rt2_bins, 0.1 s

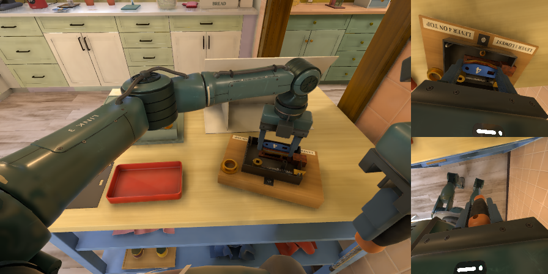R 258 -119 267, -1 -1 -100, 42 -91 0, 33. L 536 -26 84, 0 0 -100, 4 -100 0, 71. Base. Head 19 42. Camera 108 28 472, 70 25 -67, 33 -94 0

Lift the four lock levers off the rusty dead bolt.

0 128 128 128 128 128 128 255 128 131 135 128 128 134 182 128 128 128 128 128
